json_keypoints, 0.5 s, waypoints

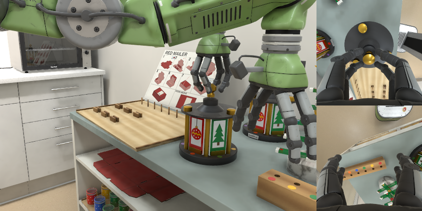R 484 -332 175, 0 0 -100, 0 100 0, 126, tips 18 -74 147, 18 74 147, -18 74 147, -18 -74 147. L 550 -13 204, 0 1 -100, -99 -16 0, 27, tips 19 21 147, 18 -22 147, -18 -21 147, -18 21 147. Base. Camera 135 -702 353, 33 91 -25, 94 -34 1
{"right": {"points": [483.9, -332.2, 295.4, 483.6, -405.2, 175.4, 483.7, -259.1, 175.5], "thumb": [18.4, -73.8, 146.7], "index": [18.4, 73.7, 146.7], "middle": [-18.4, 73.7, 146.7], "ring": [-18.4, -73.7, 146.7]}, "left": {"points": [549.9, -13.6, 324.2, 526.4, -16.6, 204.2, 572.6, -9.2, 204.2], "thumb": [18.7, 21.3, 146.6], "index": [18.4, -21.5, 146.7], "middle": [-18.4, -21.3, 146.5], "ring": [-18.4, 21.3, 146.5]}, "base": [0.0, 0.0, 0.000]}

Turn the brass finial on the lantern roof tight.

{"right": {"points": [484.1, -331.2, 295.6, 483.9, -404.4, 175.7, 483.8, -258.3, 175.6]}, "left": {"points": [549.9, -12.9, 325.1, 540.6, -34.1, 205.1, 558.7, 8.9, 205.1], "index": [18.4, -22.1, 146.7], "middle": [-18.4, -21.8, 146.3], "ring": [-18.4, 21.8, 146.3]}, "base": [0.0, -0.1, 0.000]}
